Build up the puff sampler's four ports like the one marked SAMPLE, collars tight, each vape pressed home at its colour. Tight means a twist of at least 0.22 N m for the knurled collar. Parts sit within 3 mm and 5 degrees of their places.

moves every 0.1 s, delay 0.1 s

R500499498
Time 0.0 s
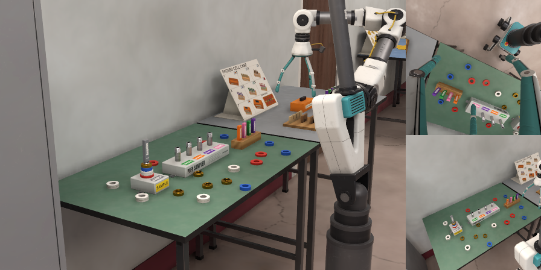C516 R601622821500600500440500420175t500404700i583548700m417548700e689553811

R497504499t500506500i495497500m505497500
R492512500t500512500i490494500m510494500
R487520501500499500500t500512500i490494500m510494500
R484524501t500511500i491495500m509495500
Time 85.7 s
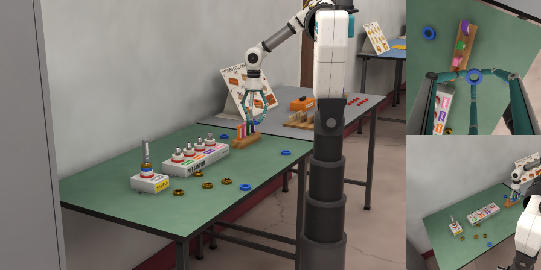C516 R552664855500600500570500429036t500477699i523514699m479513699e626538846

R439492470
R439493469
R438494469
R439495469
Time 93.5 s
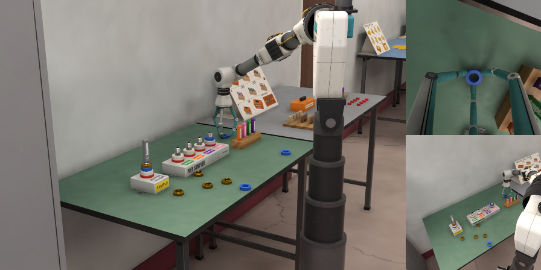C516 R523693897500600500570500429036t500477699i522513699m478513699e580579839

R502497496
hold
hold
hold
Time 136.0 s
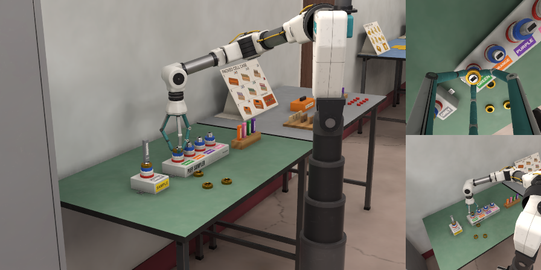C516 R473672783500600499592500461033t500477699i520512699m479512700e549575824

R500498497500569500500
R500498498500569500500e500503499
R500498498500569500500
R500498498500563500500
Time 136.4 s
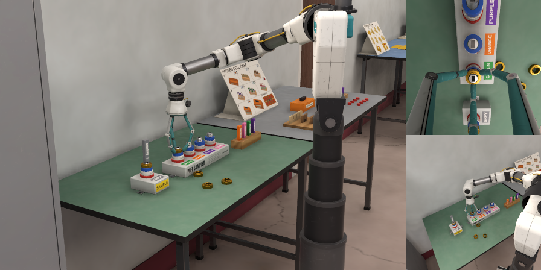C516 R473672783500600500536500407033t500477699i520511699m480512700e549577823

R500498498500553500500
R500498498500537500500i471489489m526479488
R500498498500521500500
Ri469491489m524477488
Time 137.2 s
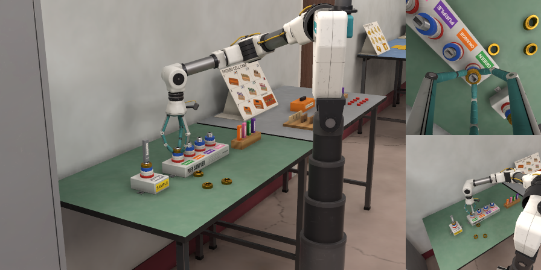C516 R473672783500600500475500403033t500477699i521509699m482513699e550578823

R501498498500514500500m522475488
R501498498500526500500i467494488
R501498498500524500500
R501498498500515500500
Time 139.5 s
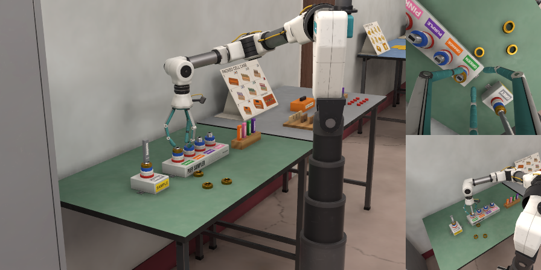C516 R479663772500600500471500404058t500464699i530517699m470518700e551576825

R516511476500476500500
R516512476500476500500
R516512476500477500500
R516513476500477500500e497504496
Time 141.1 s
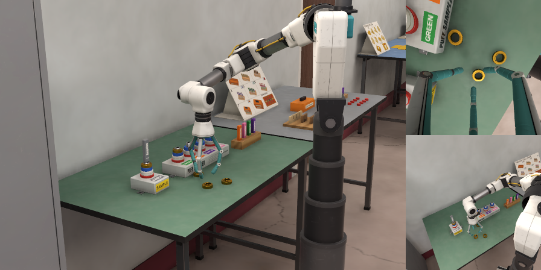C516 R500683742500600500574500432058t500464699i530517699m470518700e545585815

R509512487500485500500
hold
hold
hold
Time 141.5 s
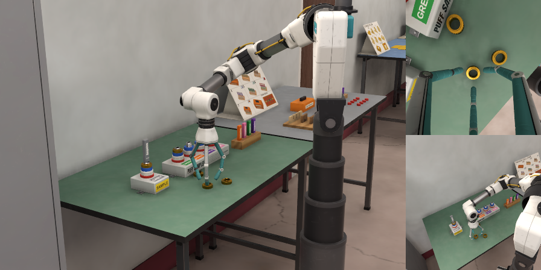C516 R502687738500600500584500445058t500464699i530517699m470518700e543587812

hold
R500507500t500505500i496498500m504497500
R500514501
R500516500t500505500i496498500m504497500
R500512500t500505500i496498500m505497500
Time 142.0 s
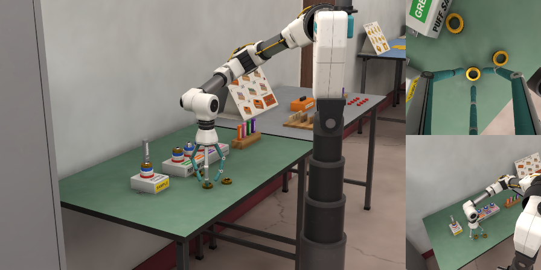C516 R502689738500600500584500446050t500468699i528516699m473516700e544588812

Rt500505500i496498500m505497500
R501502499t500505500i496498500m505498500
Rt500505500i496498500m505497500
Rt500505500i496498500m505497500
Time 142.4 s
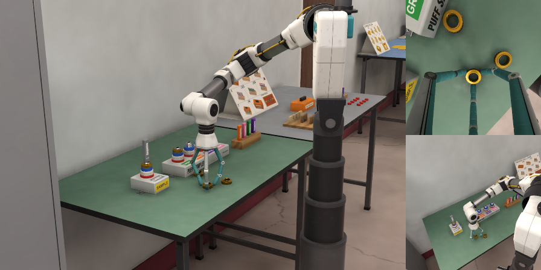C516 R502692739500600500584500446039t500474699i523513699m478513700e544590811

Rt500501500i499499500m502499500
Rt500507498i491495498m509495497
Rt500514495i483490494m517490493
Rt500517494i479488492m521487491
hold
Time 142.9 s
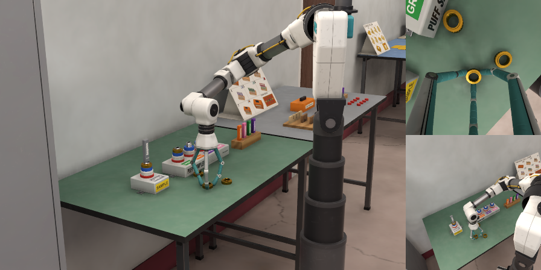C516 R502693739500600500584500445034t500477699i521512699m481512700e544590811

hold
R499489506t500515496
R496479513500498501500e503484514
R494474520500491501500
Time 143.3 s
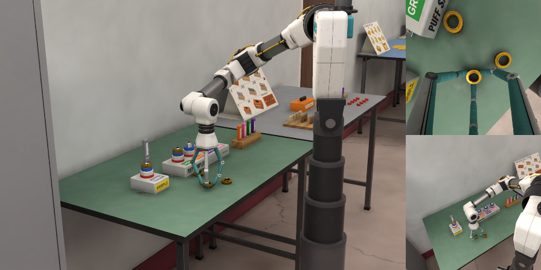C516 R502691740500600500584500446033t500477699i521512699m481512699e544589811

R494476522500484500500
R494480523500480499500
R493482523500478500500
R493484524500478500500
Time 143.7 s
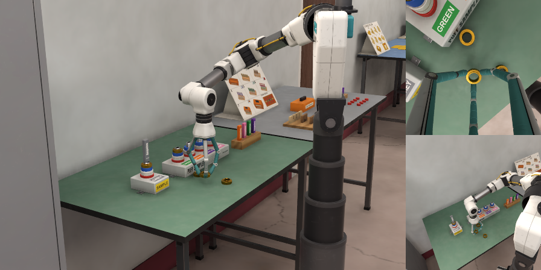C516 R499684747500600500592500461033t500477699i521512699m481512699e545583817

R493485524500477500500
R493485525501477500500
R493485524501477500500
R493485525500478500500
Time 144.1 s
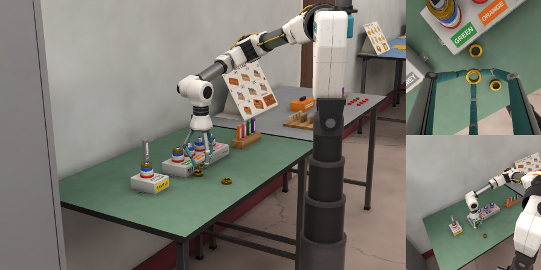C516 R497679756500600500599500487033t500477699i521512699m481512699e548578822

R493486525500478500500
R493487525500478500500
R492487525500477500500
R492487525500477500500
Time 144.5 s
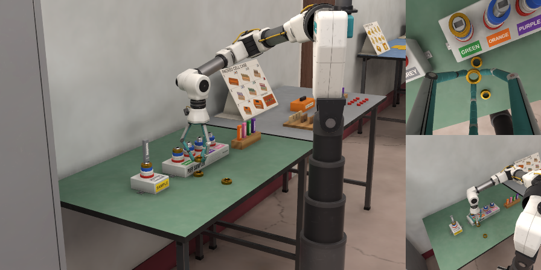C516 R494675765500600500599500513033t500477699i521512699m481512699e551573826

R493487525500477500500
R493486525500477501500
R493486525500477501500
R493487526501478501500
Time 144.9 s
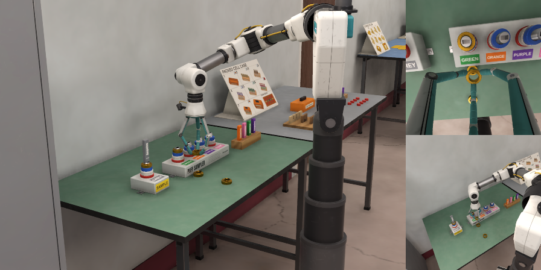C516 R491671774500600499592500540033t500477699i521512699m481512699e554570829

R493487525501478500500
R492487526500478500500
R492488526500477500500
R493489526500477500500e507489507
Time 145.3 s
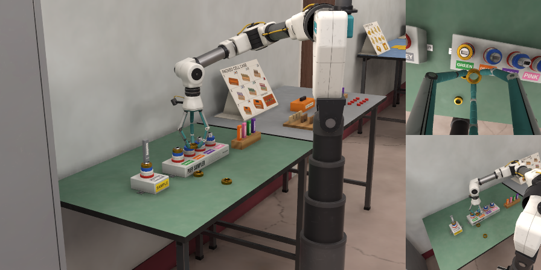C516 R488667783500600500578500562033t500477699i521512699m481512699e557567832

R493489526501477500500
R492489526501477500500
R493492526500478500500
R493496525500478500500
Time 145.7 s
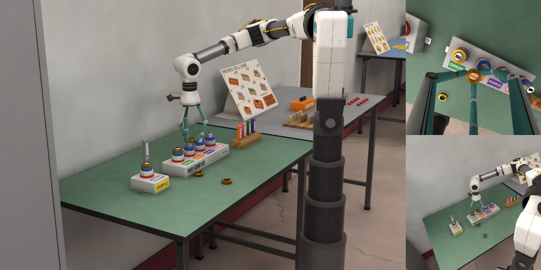C516 R486664792500600500559500581033t500477699i521512699m481512699e559563834

R494501522500480500500i479489492
R496502514500486501500
hold
R500499501
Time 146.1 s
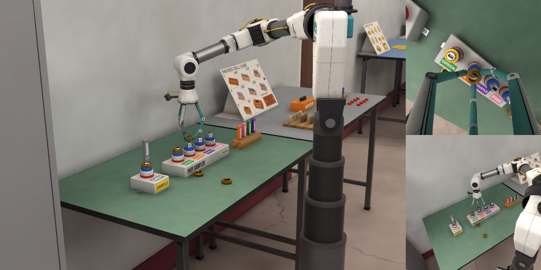C516 R484664799500600500540500591033t500477699i521512699m481511699e560563835

R501498499501499500500
hold
hold
hold
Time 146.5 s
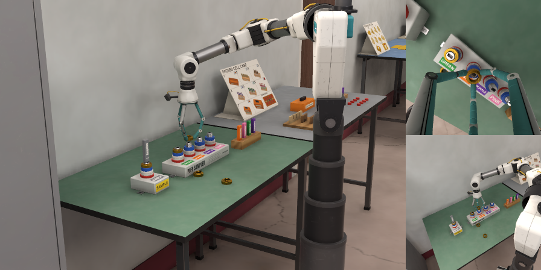C516 R483664799500600500539500592033t500477699i521512699m481511699e560563835

R501502499
R502505499
R502509499
R502511499
R501512499
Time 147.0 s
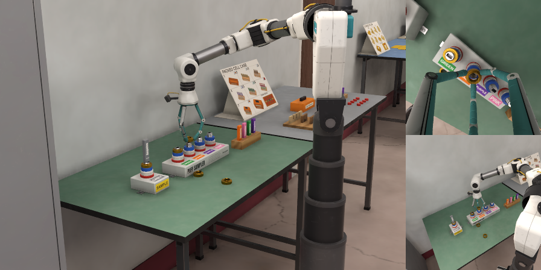C516 R484666799500600500539500592033t500477699i521512699m481511699e560563835

R501511498500503500500
R500507499500519500500
R501502499500538500500
R501499499500552500500
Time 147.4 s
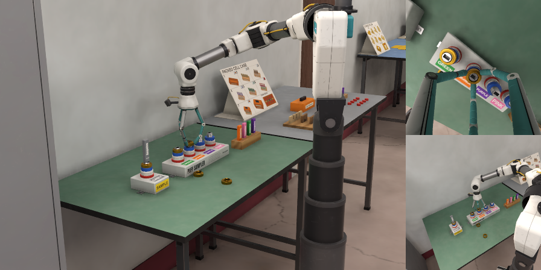C516 R484670799500600500544500590033t500477699i521512699m481511699e559565834

R501499499500558500500
R501499499500559500500
R501499499500559500500e501501500
R501499499500559500500
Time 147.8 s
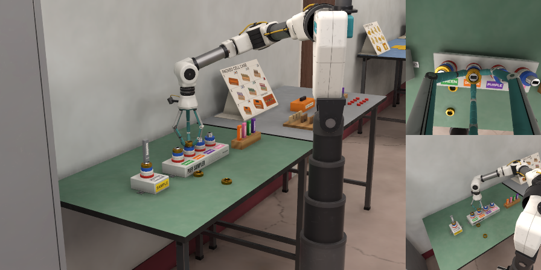C516 R484670799500600500589500546033t500477699i521512699m481511699e560567834

R501499499500560500500
R501499499500560500500
R502499499500557500500
R502499499500540500500
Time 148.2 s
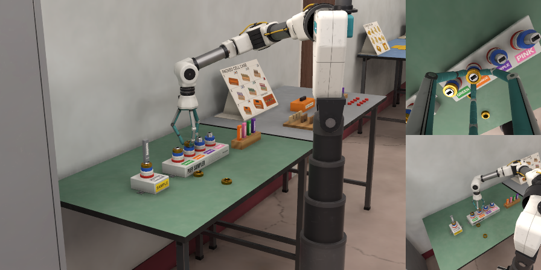C516 R483670799500600500598500478033t500477699i521512699m481511699e560567834

hold
hold
R502499499501502500500
hold
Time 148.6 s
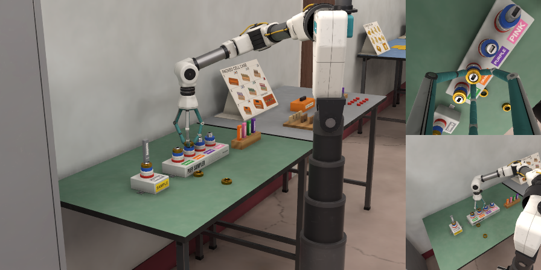C516 R483670799500600499584500446033t500477699i521512699m481511699e561567834

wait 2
Rt500508498i490494497m510494497
R501498499t500499500i500500501m500500501
Ri501501500m499500500
Rt500499500i501501500m499501500
R502500498t500499500i501501499m499501499
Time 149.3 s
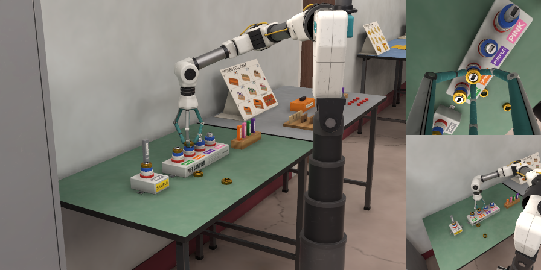C516 R484670799500600500584500445037t500475699i522512699m479512700e560567834

R504500497t500498500i502501500m498501500
R508500494t500491500i507504500m492505500
R512500493t500490500
R519499499t500492500i505503501
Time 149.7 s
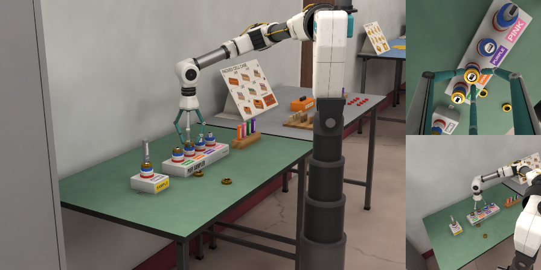C516 R485671799500600500584500446049t500468699i526515699m473515699e561567834

R525499506
R529499503t500501500
R528499493t500505500
R519499479t500507500
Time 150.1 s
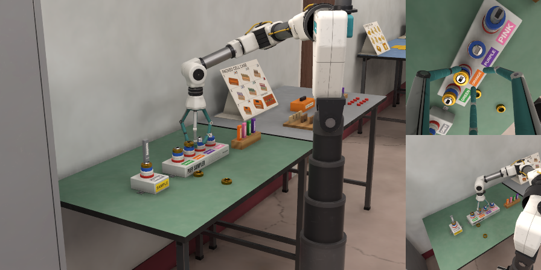C516 R493671800500600500584501445061t500458700i530517700m470517699e566566837

R506499469t500509500e492501496
R490499466t500509499
R476498466t500507499
R467498482t500497501
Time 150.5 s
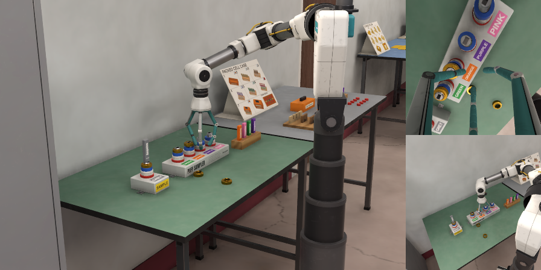C516 R496671793500600500583500444051t500474698i530517700m470517699e566566837

R470497501t500492502
R482498519t500490502
R495499529t500491501
R510500532t500491501
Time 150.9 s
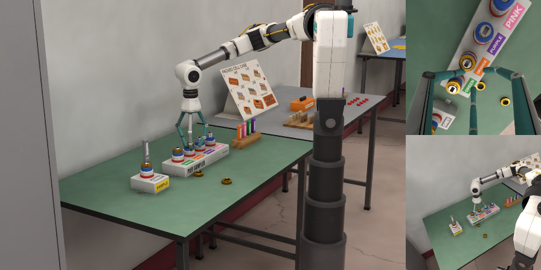C516 R486671791500600500584500446054t500468700i530517700m470517699e559568833

R522500527
R529499511
R528499495t500506499
R518498479t500506499
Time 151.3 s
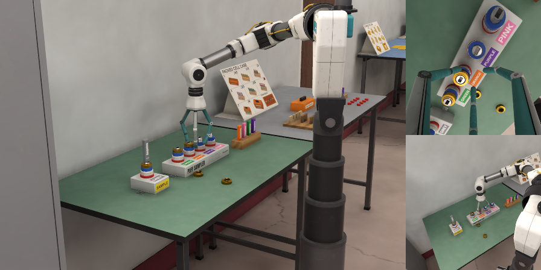C516 R493671800500600500584500446060t500459700i530517700m470517699e566566837

R506498469t500507499
R490498466t500507499
R475498467t500506499
R467497482t500497501
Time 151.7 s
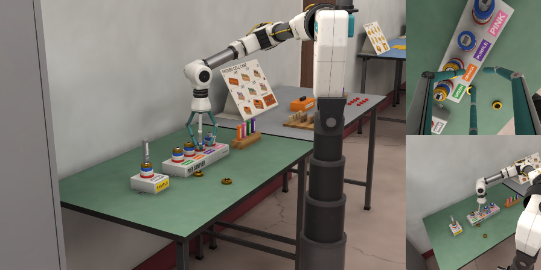C516 R496672792500600500583500444051t500473698i530517700m470517699e566567837

R470497502t500492502
R482498519t500490502e496497499
R495499529t500493501
R510500531t500493501
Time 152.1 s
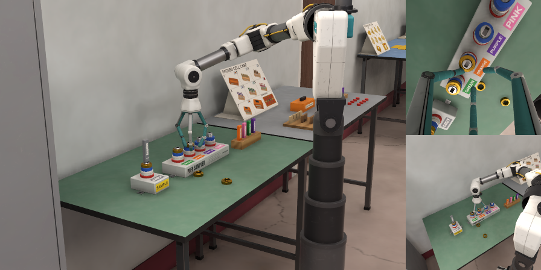C516 R486671791500600500584500446055t500468699i530517700m470517699e559568833

R523500528t500498500
R530500511t500504499
R529499495t500506499
R518499479t500507499
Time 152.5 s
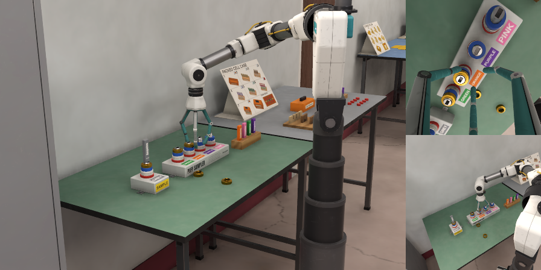C516 R493672800500600500584500446060t500459700i530517700m470517699e566566837

R506498469t500508499
R490498463t500508499
R475498461
R464497478
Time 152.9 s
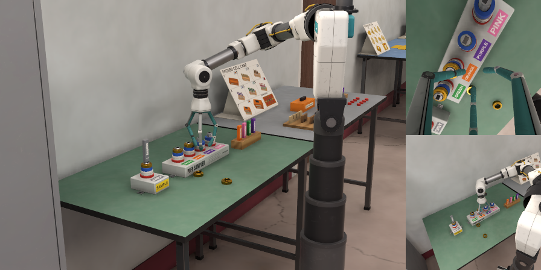C516 R496672792500600500583500444051t500473698i530517700m470517699e566567837

R466498502t500494501
R476498525t500496501
R486498538499497500500
R494499532499481500500
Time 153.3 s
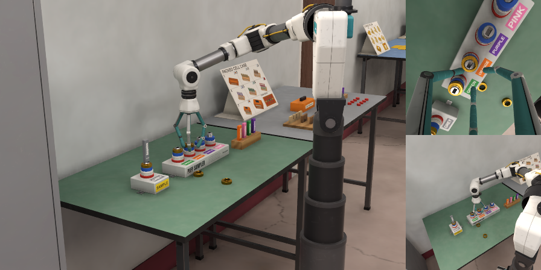C516 R485672793500600500584500446055t500467699i530517700m470517699e558569832

R498499518500462501500
R500499504500448501500e500496501
R500498499501443501500e498496500
R500498498500442500500
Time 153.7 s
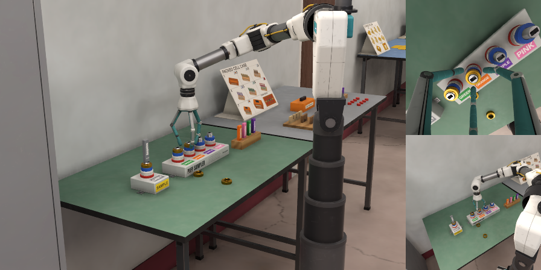C516 R484672800500600500599500485056t500466700i530517700m470517699e560568834

R501499498500441500500
R501499499500441500500
R501498499500441501500
R501498499500441501500
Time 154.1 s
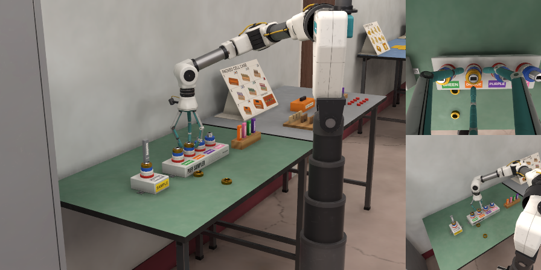C516 R483672800500600500586500552056t500466700i530517700m470517699e559567834

R501498499500444500500
R501499498500460500500
hold
hold
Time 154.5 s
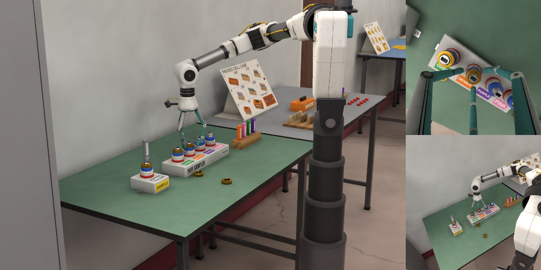C516 R483672799500600500544500590056t500466700i530517700m470517699e559567834

hold
R501498499
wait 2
R501498499500481500500t500503500i497499500m502499500e498496500
R501497499500465500500t500505500i495497500m504498500
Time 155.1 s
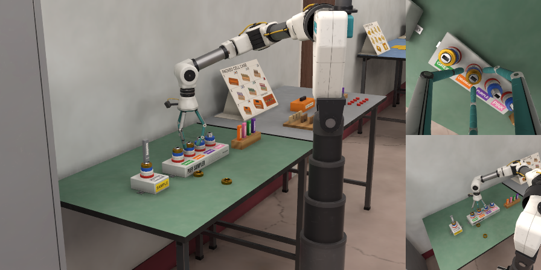C516 R483672799500600500541500591056t500466700i530517700m470517699e559567834

R501497499500466500500t500505500
R501499499t500505500i495497500m504498500
Rt500505500i495497500m504497500
Rt500505500i495497500m504497500
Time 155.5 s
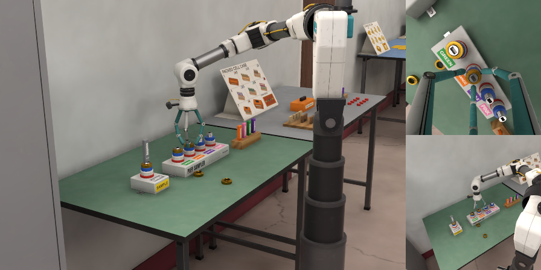C516 R483671799500600500509500600045t500472700i524514700m474515699e559565834

Rt500505500i495497500m504498500
R501499499500503500500t500501500i499500500m504498500
R501499499501522500500t500504499i495497498m504498499
R501499499501543500500t500513496i484490494m515491495
